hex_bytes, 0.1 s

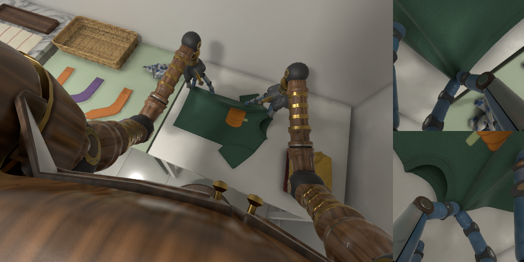R 381 834 486, 1 100 0, 38 -1 93, 0, tips 0 -12 175, 123 0 175, 0 7 173, -116 0 177. L -22 830 647, 0 100 0, -37 0 -93, 0, tips 0 9 180, 116 0 177, 0 -10 179, -115 0 177. Base. Camera 916, 0 91 41, 100 0 0

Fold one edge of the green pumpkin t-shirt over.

8007FD7BF7F2805800FFF8008008008008008008008008008008008007FF7FE7C181F803800FFF800800800800800800800800800800800800800800800
